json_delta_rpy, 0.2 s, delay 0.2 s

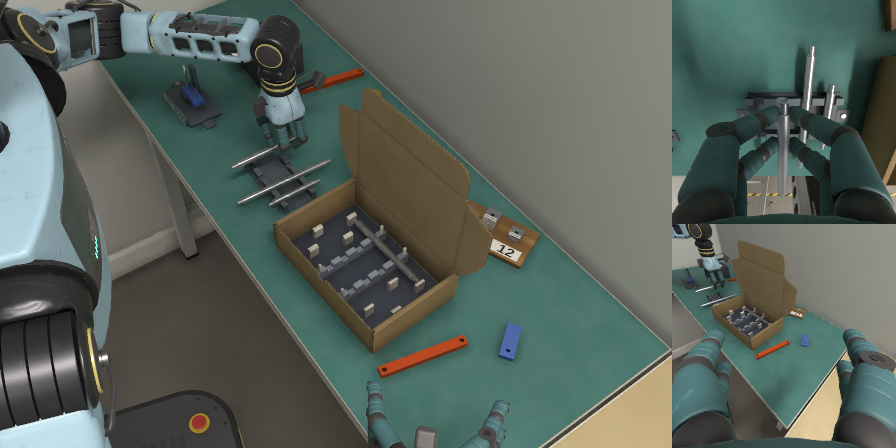R 424 -339 1086, 52 77 -38, 85 -52 10, 112, tips 19 -66 131, 19 66 131, -19 66 131, -19 -66 131. L 437 303 880, -1 0 -100, 24 -97 0, 4, tips 19 10 130, 19 -10 130, -19 -11 131, -19 10 130. Base. Camera 232 -585 1777, 20 59 -78, 94 -33 -1

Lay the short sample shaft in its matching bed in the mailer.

{"left": {"position": {"x": -21.2, "y": -38.3, "z": 5.7}, "rotation": {"roll": -1.5, "pitch": 0.5, "yaw": -10.3}, "grip": 0.00}}
